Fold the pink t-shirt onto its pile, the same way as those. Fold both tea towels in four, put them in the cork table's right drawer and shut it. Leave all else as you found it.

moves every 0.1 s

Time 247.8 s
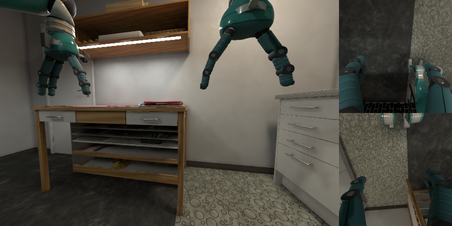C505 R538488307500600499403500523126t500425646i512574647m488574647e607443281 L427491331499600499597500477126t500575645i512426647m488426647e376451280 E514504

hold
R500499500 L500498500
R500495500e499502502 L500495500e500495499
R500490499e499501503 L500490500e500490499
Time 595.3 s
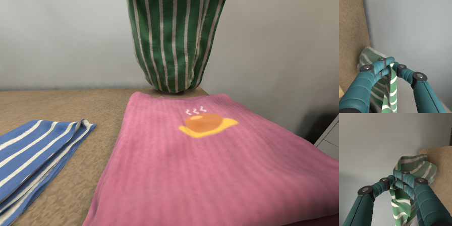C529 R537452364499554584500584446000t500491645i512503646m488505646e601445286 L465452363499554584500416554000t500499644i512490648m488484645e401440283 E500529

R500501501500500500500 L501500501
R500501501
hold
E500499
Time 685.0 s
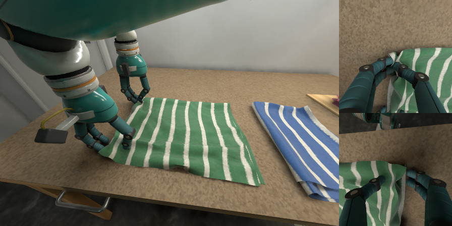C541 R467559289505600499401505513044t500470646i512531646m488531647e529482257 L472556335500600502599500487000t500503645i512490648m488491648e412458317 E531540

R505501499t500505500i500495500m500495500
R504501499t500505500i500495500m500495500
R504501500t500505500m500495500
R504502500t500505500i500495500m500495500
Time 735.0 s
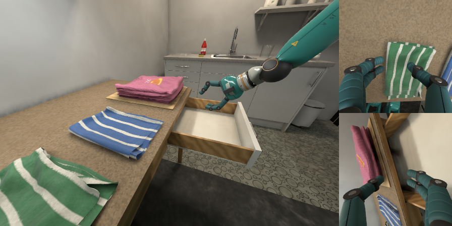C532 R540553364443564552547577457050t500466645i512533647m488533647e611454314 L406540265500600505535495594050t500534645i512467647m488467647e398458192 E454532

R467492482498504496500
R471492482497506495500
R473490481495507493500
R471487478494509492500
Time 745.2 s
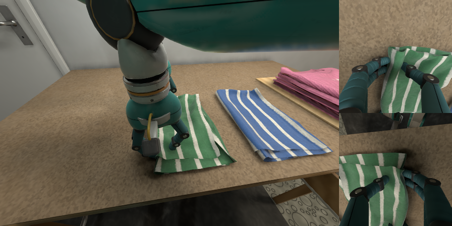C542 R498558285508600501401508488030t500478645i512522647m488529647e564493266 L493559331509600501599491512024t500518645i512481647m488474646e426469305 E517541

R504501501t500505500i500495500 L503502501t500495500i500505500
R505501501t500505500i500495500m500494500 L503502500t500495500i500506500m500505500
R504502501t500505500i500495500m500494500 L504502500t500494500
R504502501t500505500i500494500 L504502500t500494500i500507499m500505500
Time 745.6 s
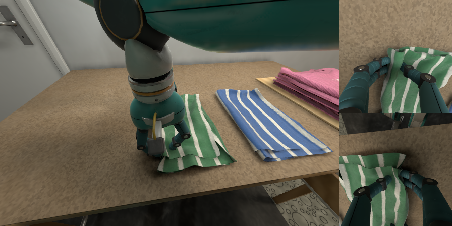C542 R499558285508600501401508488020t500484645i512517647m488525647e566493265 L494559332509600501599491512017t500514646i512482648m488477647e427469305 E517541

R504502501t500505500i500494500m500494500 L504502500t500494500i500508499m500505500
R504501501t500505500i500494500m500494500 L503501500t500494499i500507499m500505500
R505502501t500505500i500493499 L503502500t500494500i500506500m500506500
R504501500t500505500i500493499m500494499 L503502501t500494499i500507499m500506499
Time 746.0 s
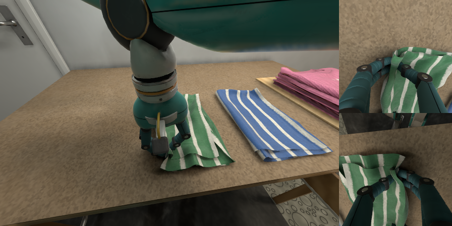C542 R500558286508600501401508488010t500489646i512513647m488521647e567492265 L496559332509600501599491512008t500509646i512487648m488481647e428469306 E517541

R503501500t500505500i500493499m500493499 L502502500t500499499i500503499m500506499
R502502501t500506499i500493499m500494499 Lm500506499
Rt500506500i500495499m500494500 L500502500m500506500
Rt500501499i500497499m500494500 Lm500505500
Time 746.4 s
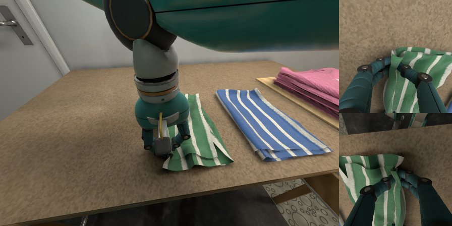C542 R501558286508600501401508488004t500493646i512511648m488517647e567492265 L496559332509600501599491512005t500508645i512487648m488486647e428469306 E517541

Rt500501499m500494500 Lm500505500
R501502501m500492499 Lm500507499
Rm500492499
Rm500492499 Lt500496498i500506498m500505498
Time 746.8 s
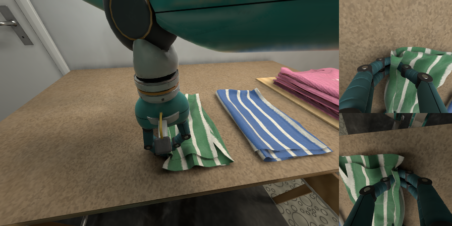C542 R501558286508600501401509488003t500492646i512511648m488513648e567492265 L496559332509600501599491512004t500509646i512487648m488488648e428469306 E517541

Rm500492499 Lt500487494i500512495m500511495
Rm500492499 Lt500479489i500519492m500517492
Rm500491498 Lt500478487i500519491m500518491
Rm500491498
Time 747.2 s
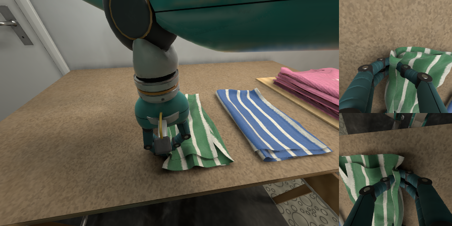C542 R501558286508600501401508488002t500491646i512511648m488510648e567492265 L496559332509600501599491512001t500507645i512489647m488489646e428469306 E517541

R501501500m500495498
Rt500511495i500490496m500489495 Lt500479488
Rt500520489i500483492m500483491
Rt500525486i500478490m500479489
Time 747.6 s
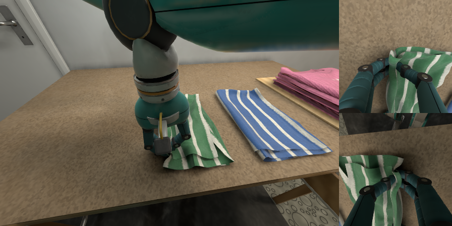C542 R501558285509600501401509488000t500493645i512509647m488507647e567492265 L496559332509600501599491512001t500507645i512489647m488489646e428469306 E517541

R501501501i500480490
hold
hold
R501495501500500501500 L500496501500500501500
R502489501500500502500 L501490501500500502500
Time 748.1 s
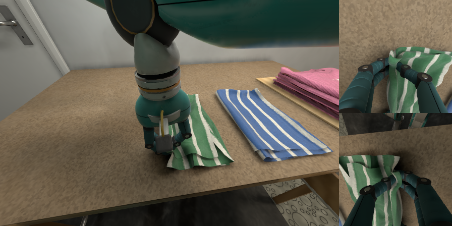C542 R501556286508600501401508488000t500494645i512508647m488507647e568492265 L496558332508600501599492512001t500507645i512489647m488489646e429469306 E517541

R502486501500500502500 L502486501500500503500
R502486499500500502500i500482491 L502486500500500503500
R502487500500500502500 L503486500500500502500
R502487500499500502500 L504486501500500502500
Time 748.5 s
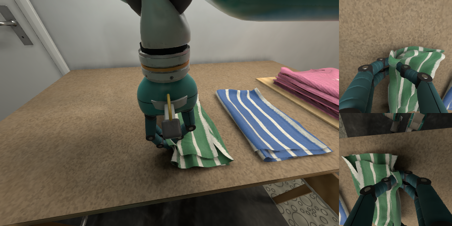C542 R502550286505600501401505488000t500494645i512508646m488507647e571490265 L498551332505600501599495512001t500507645i512489647m488489646e430465306 E517541

R503488500499500502500 L504487501500500502500
R505488501500500502500 L504487501500500502500
R506488501500500502500 L505487500500500502500
R506488500 L506487500500500502500
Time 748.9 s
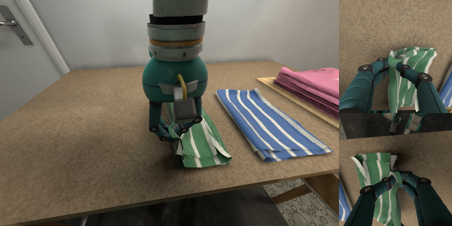C542 R504545286502600501401502488000t500494645i512508646m488507647e574487265 L499546332502600501599498512001t500507645i512489647m488489646e433462306 E517541

R506488500499500501500 L507487500500500502500
R506489501499500502500 L507488501501500502500
R504493501 L504494501
L501498500
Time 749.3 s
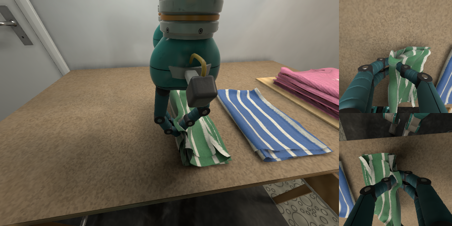C542 R506541286500600500401500488000t500494645i512508646m488507647e577485265 L502541333499600502599500512001t500507645i512489647m488489646e436459306 E517541

hold
hold
hold
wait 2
R505492500 L506492501499500500500
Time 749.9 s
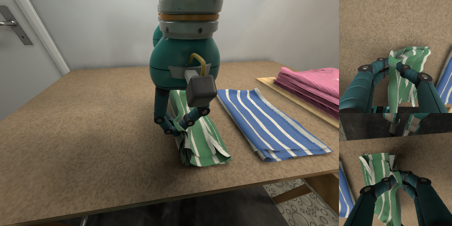C542 R506541286500600500401500488000t500494645i512508646m488507647e577485265 L502541332499600502599500512001t500507645i512489647m488489646e436459306 E517541

R511483500 L513483501
R514480501 L515479501499500500500
R513481501 L514480501499500499500
R513481501500499500500 L512480501499500499500
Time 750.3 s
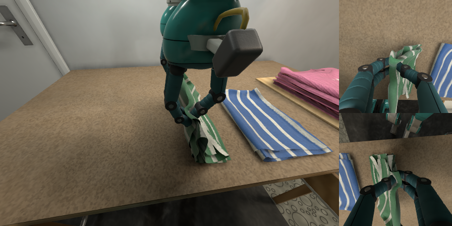C542 R511533287500600500401500488000t500494645i512508646m488507647e582481264 L507533333500600501599500512001t500507645i512489647m488489646e440456306 E517541

R513480501 L510479501
R514479501500498498500 L510478501499498499500
R514478502500497498500 L510478501500496498500
R514478502500496498500 L509478501500496498500
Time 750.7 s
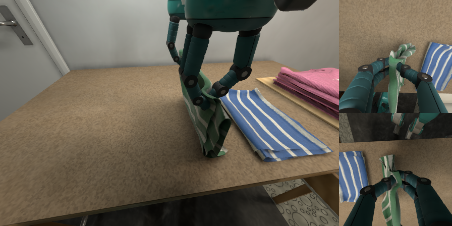C542 R517525287501600500401501486000t500494645i512508646m488507647e587475263 L511525334501600500599499514001t500507645i512489647m488489646e443452306 E517541

R514479502500495498500e509476498 L508479500500496498500
R513482502500495497500e509471498 L506482500500496498500
R513484502501495498500e508478497 L503485500500495498500
R513488502500493498500 L499489500500492498500
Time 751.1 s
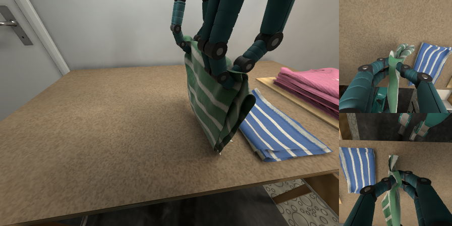C542 R524516288505600502403505477000t500494645i512508646m488507647e591465262 L515516334505600500597495522001t500507645i512489647m488489646e444449305 E517541

R512490502500491498500 L497490499501490499500
R512493502500489499500 L495492498501489499500
R511494502500488499500 L494494496500489499500
R511495502500489499500 L493495495500489499500
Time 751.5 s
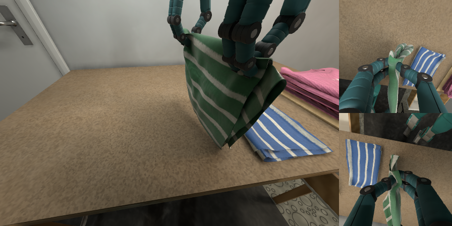C542 R529512289506600502408507462000t500494645i512508646m488507647e594463260 L513512333506600502593493537001t500507645i512489647m488489646e440446305 E517541

R511495503501489499500 L493495495500489499500
R511495503501489499500 L493496495500489499500
R511496504500489499500 L494496495500488499500e492491498
R511497504500488499500 L495496495501488499500
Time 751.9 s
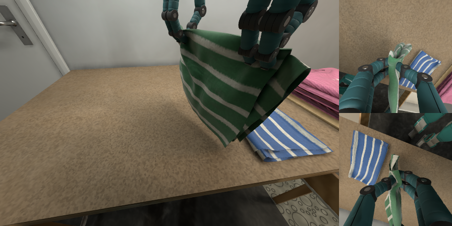C542 R534510290507600504416508447000t500494645i512508646m488507647e597461258 L510510331507600504584492553001t500507645i512489647m488490646e436443304 E517541

R511497504501488499500 L495496495501489499500
R510497505501489498500 L496497494500489499500
R510497505501489498500 L496497494500489499500
R510497505501489499500 L496497494501489499500
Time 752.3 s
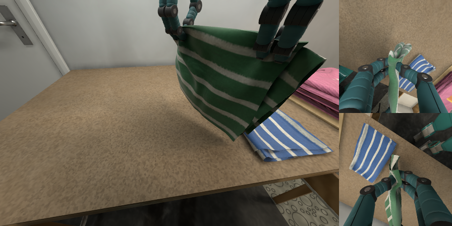C542 R538508293508599507426510433000t500494645i512508646m488507647e600460256 L508508328508600506574490566001t500507645i512489647m488490646e433440303 E517541

R510497506501489499500 L496497493501488500500
R509497506500489499500 L496498492500488500500
R509497506500489499500 L497498492500489499500
R509497506501488499500 L497497493501489499500
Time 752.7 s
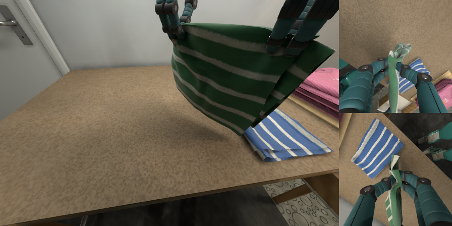C542 R542507295507599509437511423000t500494645i512508646m488507647e603460254 L506507325507599508563489577001t500507645i512489647m488490646e430438302 E517541

R508497507501488500500 L497497492501489499500
R508497507501489500500 L498497492501489499500
R508498507501489499500 L499498492501489500500
R507498507501489499500 L499498491500488500500
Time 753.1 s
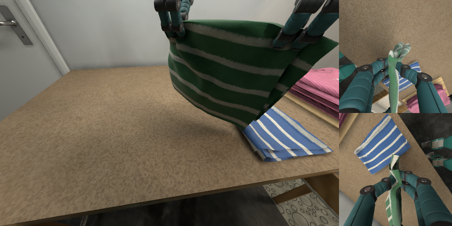C542 R546506298506599511452513413000t500494645i512508646m488507647e605459252 L505506322507599511548487586001t500507644i512489647m488490646e429436301 E517541

R507498508501489499500 L499498491500488500500
R507497508501489499500 L499497491501489500500
R506497507501489500500 L499498491501490499500
R504499504501493500500 L500499494501494499500
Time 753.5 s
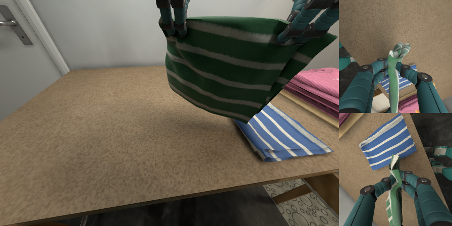C542 R549505302505599514470515406000t500494645i512508646m488507647e606459251 L505505317505599514531485594000t500507644i512489647m488490646e429434301 E517541

L500499498500498500500
R500500500
L500500501
hold
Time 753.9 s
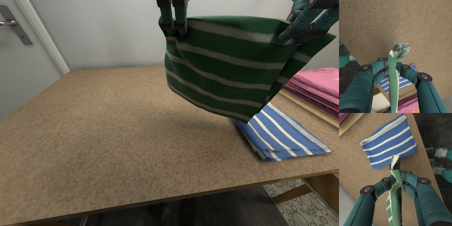C542 R549505302504599515472515405000t500494645i512508646m488507647e606459251 L505505317505599514529485595000t500507644i512489647m488490646e429433300 E517541

hold
hold
E497497
E478480
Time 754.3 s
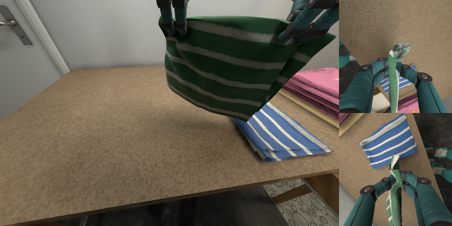C541 R549505302504599515472515405000t500494645i512508646m488507647e606459251 L505505317505599514529485595000t500507644i512489647m488490646e429434300 E517541

E453458
E435442
E438444
hold
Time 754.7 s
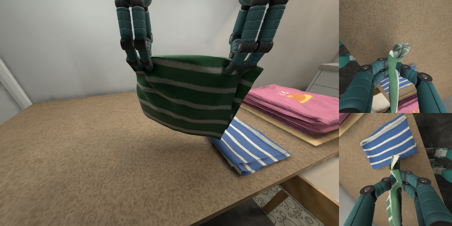C532 R534509309502599515490515402000t500494645i512508646m488507647e600463269 L488509315502599514510485598000t500507644i512489647m488490646e417437284 E506531

hold
hold
hold
hold
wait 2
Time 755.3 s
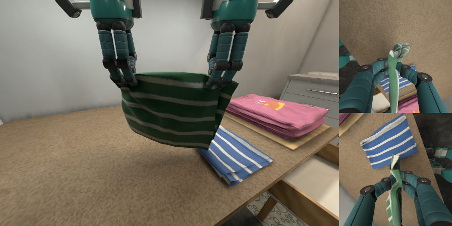C526 R526511311500599515500515401000t500494645i512508646m488507647e595465279 L479511312500599515500485599000t500507644i512489647m488490646e412440274 E500526

hold
B498497501
B496493503
B493489505
B491485506
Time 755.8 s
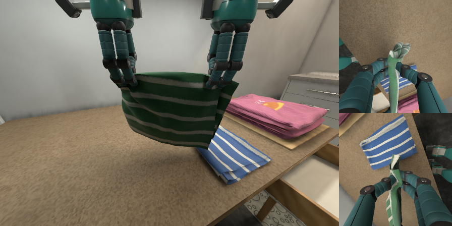C526 R526511311500599515500515401000t500494645i512508646m488507647e595465278 L479511312501599514500486599000t500507644i512489647m488490646e412440274 E500526

B488481508
B486477510
B484474511
B483471512
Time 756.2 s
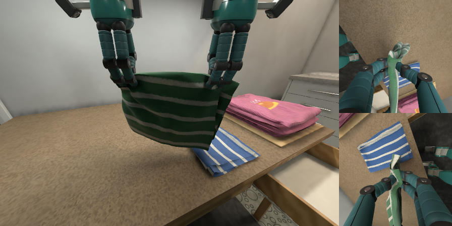C526 R526511311500599515500515401000t500494645i512508646m488507647e595465278 L479511312501599514500486599000t500507644i512489647m488490646e412440274 E500526

B481469513
B480467514
B479465515
B478463516
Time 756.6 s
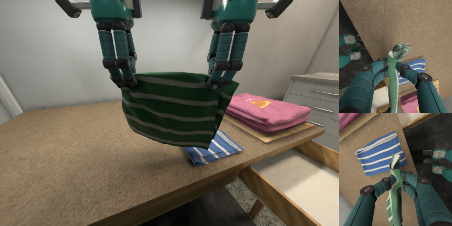C526 R526511311500599515500515401000t500494645i512508646m488507647e595465279 L479511312501599514500486599000t500507644i512489647m488490646e412440274 E500526

B477462516
B477462516
B477463516
B478464515
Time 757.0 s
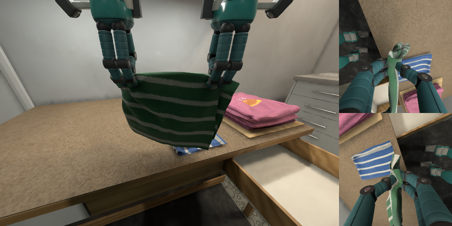C526 R526511311500599515500515401000t500494645i512508647m488507647e595465279 L479511312500599515500485599000t500507644i512489647m488490646e411440275 E500526

B479465515
B480466514
B481468514
B482470513
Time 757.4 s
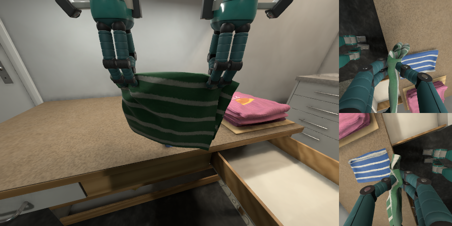C526 R526511311500599515500515401000t500494645i512508647m488507647e595465279 L479511312500599515500485599000t500507644i512489647m488490646e411440275 E500526

B483473511
B485476510
B488480509
B490484507
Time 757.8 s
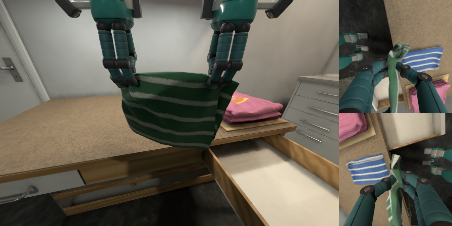C526 R526511311500599515500515401000t500494645i512508647m488507647e595465279 L479511312500599515500485599000t500507644i512489647m488490646e411440275 E500526

B492488505
B495492503
B498496502
B500498501
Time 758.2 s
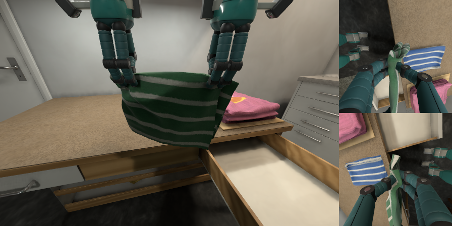C526 R526511311500599515500515401000t500494645i512508647m488507647e595465279 L479511312500599515500485599000t500507644i512489647m488490646e411440275 E500526

B500497501
B500494501
B499491502
B499487503
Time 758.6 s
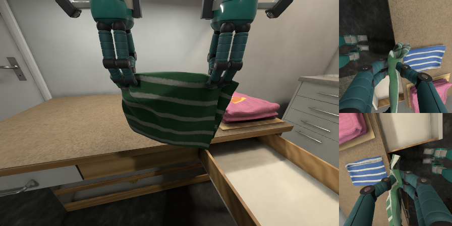C526 R526511311500599515500515401000t500494645i512508647m488507647e595465278 L479511312501599515500485599000t500507644i512489647m488490646e412440274 E500526

B500484504
B500482505
B499479506
B499477506
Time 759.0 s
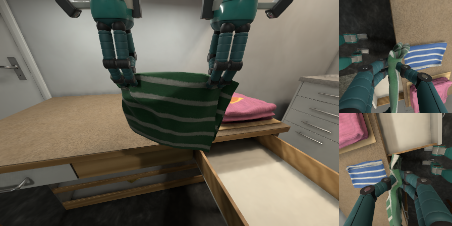C526 R526511311500599515500515401000t500494645i512508647m488507647e595465278 L479511312501599514500486599000t500507644i512489647m488490646e412440274 E500526

B500475506
B500472507
B499470508
B499468509
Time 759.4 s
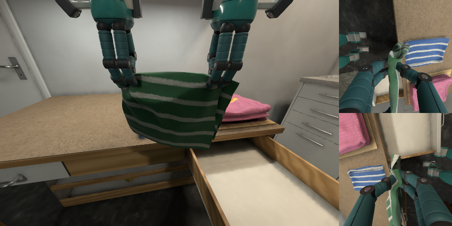C526 R526511311500599515500515401000t500494645i512508647m488507647e595465278 L479511312501599514500486599000t500507644i512489647m488490646e412440274 E500526

B499467509
B500465509
B500464509
B499463510
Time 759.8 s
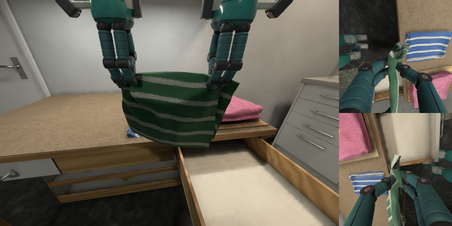C526 R526511311500599515500515401000t500494645i512508647m488507647e595465279 L479511312501599515500485599000t500507644i512489647m488490646e412440274 E500526

B499462510
B499461510
B500461510
B500461510
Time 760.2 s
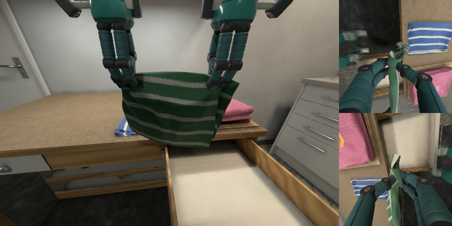C526 R526511311500599515500515401000t500494645i512508647m488507647e595465279 L479511312500599515500485599000t500507644i512489647m488490646e411440275 E500526

B499462510
B499462510
B499463510
B499463510
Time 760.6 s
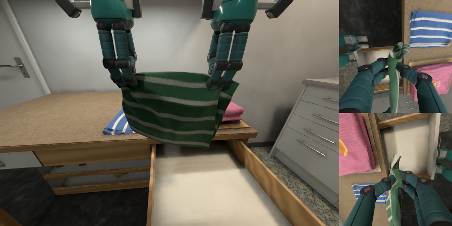C526 R526511311500599515500515401000t500494645i512508647m488507647e595465279 L479511312500599515500485599000t500507644i512489647m488490646e411440275 E500526

B500464509
B500466509
B499468509
B499469508
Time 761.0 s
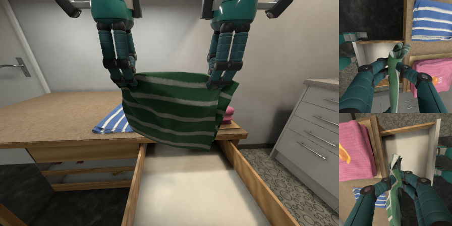C526 R526511311500599515500515401000t500494645i512508647m488507647e595465278 L479511312500599514500486599000t500507644i512489647m488490646e411440274 E500526

B500471507
B500473507
B499476507
B499478506
